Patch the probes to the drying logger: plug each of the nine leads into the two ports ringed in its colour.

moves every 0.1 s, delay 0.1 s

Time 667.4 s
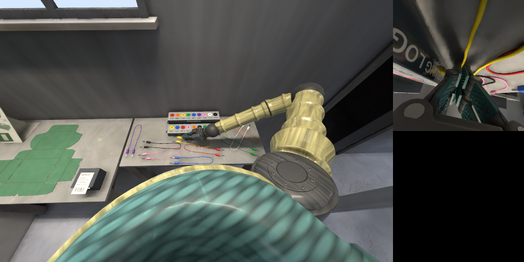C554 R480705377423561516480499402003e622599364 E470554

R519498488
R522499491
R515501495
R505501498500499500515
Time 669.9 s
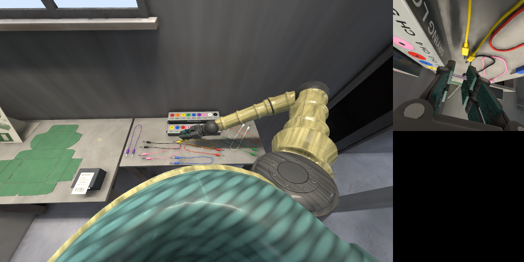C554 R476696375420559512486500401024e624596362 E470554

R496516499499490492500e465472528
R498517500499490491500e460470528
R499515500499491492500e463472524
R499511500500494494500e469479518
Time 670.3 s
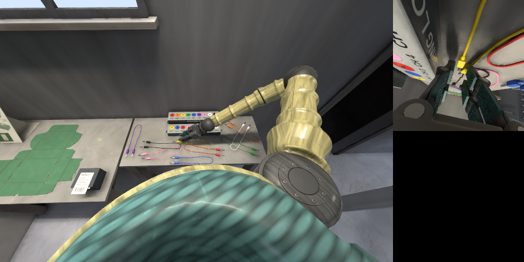C554 R475703375426568500501500400024e610585374 E470554

R500507499500497496500e479488511
R500506499
hold
hold
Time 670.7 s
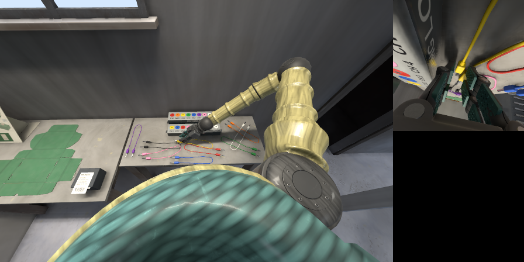C554 R475705375429570496505500400024e602579379 E470554

R500505500
hold
hold
R501502499
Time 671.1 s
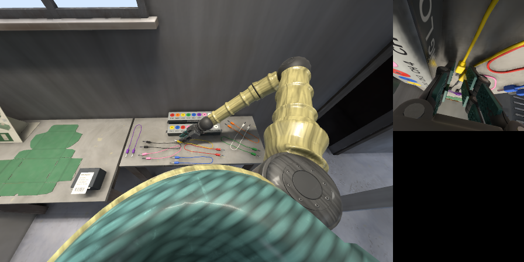C554 R475705375429571496505499400024e601579379 E470554

R502500499
R503500500
hold
R501501499
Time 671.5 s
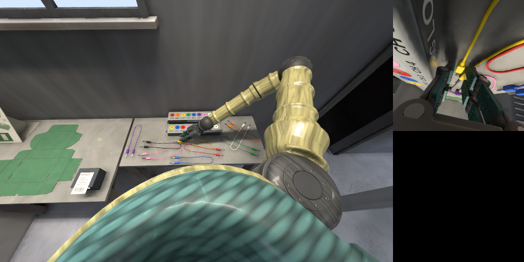C554 R476704375429571496505499400024e602578378 E470554

R500501499500499500476
hold
hold
hold
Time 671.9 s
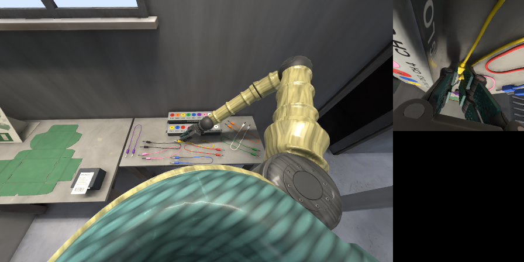C554 R476704375429571495506499400013e602578379 E470554

R499500500
R495490497502500498500
R490476492503499496500
R481471485504497492500
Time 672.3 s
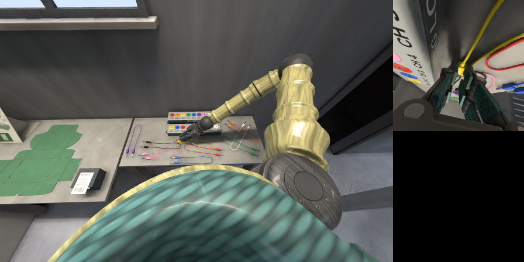C554 R475701374431572497506501400013e601576379 E470554

R474475479506495488500e440449520
R468481475507493485500e430455519
R466487473508493484500e428467515
R466490471508493484500e429476512
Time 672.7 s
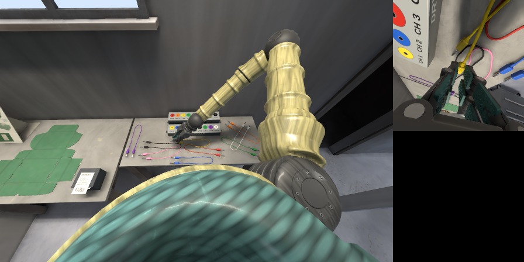C554 R464692366445583498515508401013e581558386 E470554

R465492471508493485500e434487509
R465495471507493485500e438499506
R466497471507494486500e442506504
R467497473507494487500e433497499
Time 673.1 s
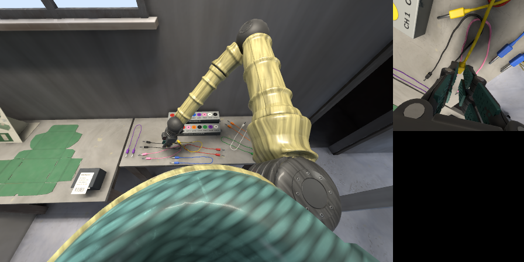C554 R449689353465594504528514405013e552552390 E470554

R467497475507494487500e422484492
R467494478507494486500e418477484
R467488486508494486500
R474484499508493485500
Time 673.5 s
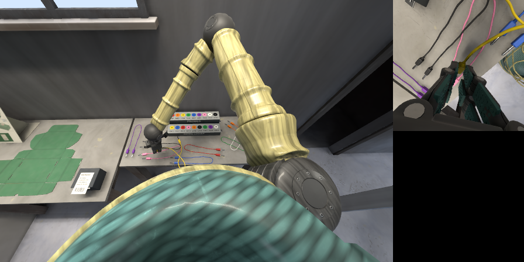C554 R435687344484598512539518410013e520548387 E470554

R492484517507493485500
R507485530507494485500
R515487535508494485500
R517490535509493485500
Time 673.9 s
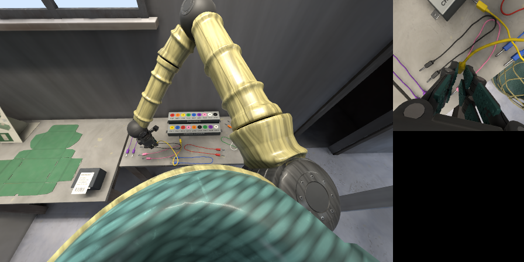C554 R432681352504597522552517416013e501534378 E470554

R516492534508493485500
R516493535508494485500
R517494536509494485500
R516496537509493485500
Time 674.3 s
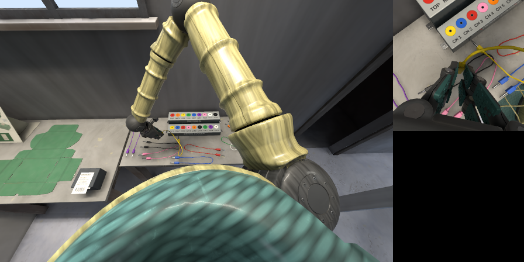C554 R440677367522591535564513424013e496528373 E470554

R515500538508493484500
R514504537508493485500
R513510538509493485500
R511515534508494486500
